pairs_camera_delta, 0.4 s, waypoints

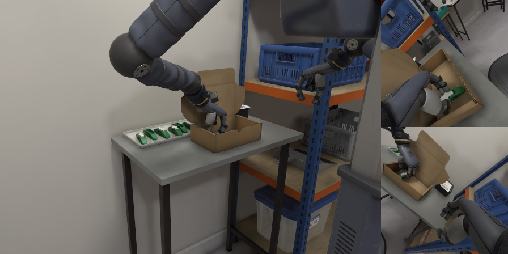R 402 -97 996, -5 92 39, -64 -33 69, 28, tips 15 25 124, 24 68 125, 6 68 125, -10 40 66, -21 39 59. L 86 29 1025, -2 94 35, -82 18 -54, 17, tips 15 -31 124, 24 -63 125, 6 -64 125, -10 -43 56, -22 -42 51. Base. Camera 395, 0 -95 -33

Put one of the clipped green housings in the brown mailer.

R: position x=+0 y=+0 z=+0 grip=-1 thumb thumb_x=+0 thumb_y=+0 thumb_z=+0 index index_x=+0 index_y=+0 index_z=+0 middle middle_x=+0 middle_y=+0 middle_z=+0 ring ring_x=+0 ring_y=+0 ring_z=+0 little little_x=+0 little_y=+0 little_z=+0 | L: position x=+0 y=+0 z=+0 rotation rx=+0.1 ry=+0.0 rz=+0.0 grip=+8 thumb thumb_x=-1 thumb_y=+3 thumb_z=+0 index index_x=+0 index_y=-4 index_z=+0 middle middle_x=+0 middle_y=-4 middle_z=+0 ring ring_x=+0 ring_y=+1 ring_z=+0 little little_x=+0 little_y=+0 little_z=+0 | base forward=+0 left=+0 turn_left=+0.0
